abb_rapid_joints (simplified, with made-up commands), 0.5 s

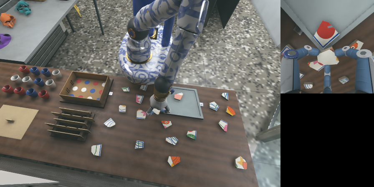R joints -59 41 -35 134 62 24 -45, 345 145 45, 0 -2 -100, 96 28 0, 43, tips 0 -30 133, 25 14 132, -25 15 132. Torso joints 588. Base. Camera 684 108 753, -52 -8 -85, -15 99 0
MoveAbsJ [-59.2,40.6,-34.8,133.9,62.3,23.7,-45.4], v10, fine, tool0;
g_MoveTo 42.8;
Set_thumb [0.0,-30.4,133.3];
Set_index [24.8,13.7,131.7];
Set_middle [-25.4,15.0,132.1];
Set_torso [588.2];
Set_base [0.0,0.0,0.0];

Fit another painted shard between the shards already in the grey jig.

MoveAbsJ [-70.5,38.1,-26.6,136.6,58.9,17.6,-52.6], v200, fine, tool0;
g_MoveTo 28.0;
Set_thumb [0.0,-20.4,129.4];
Set_index [14.8,8.8,127.6];
Set_middle [-14.4,6.0,126.1];
Set_base [0.1,-0.1,0.0];
